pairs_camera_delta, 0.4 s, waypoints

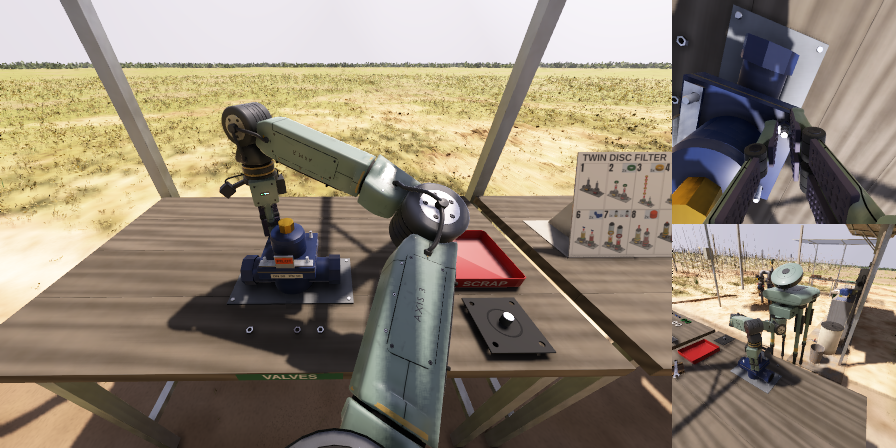R -155 17 556, 3 83 56, -36 -51 78, 11. Base. Camera 464, 0 -81 -58

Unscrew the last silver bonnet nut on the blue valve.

position x=+0 y=-6 z=-4 rotation rx=-0.2 ry=-5.8 rz=-3.8 grip=+15 | base forward=+0 left=+0 turn_left=+0.0
